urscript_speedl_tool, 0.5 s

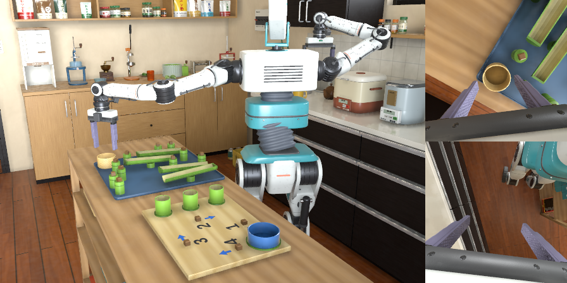R 536 282 2161, 0 100 0, -100 0 -8, 128. L -486 557 1782, 0 100 0, 92 0 -40, 89. Base. Camera 656, 0 29 96, 100 1 0

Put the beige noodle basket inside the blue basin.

speedl(in_tool([0.000, 0.000, 0.000, 0.00, 0.00, 0.00]), a=5) # right
rq_move(0) # right
speedl(in_tool([-0.004, 0.001, 0.085, 0.00, 0.00, 0.00]), a=5) # left
rq_move(101) # left
set_base([0.000, 0.000, 0.000])
